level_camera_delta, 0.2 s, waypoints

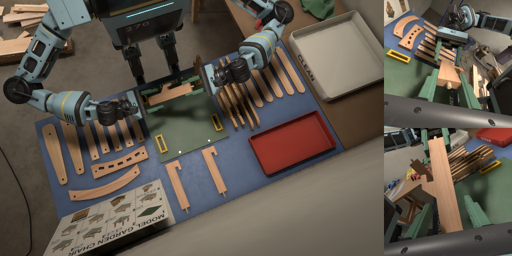R -111 957 403, 84 33 43, 32 35 -88, 60. L 7 895 422, -91 37 -18, -32 -35 88, 35. Base. Camera 1112, 3 96 28, 100 -3 0

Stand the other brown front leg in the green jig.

R489490492 L500500500500500500491 B500500500
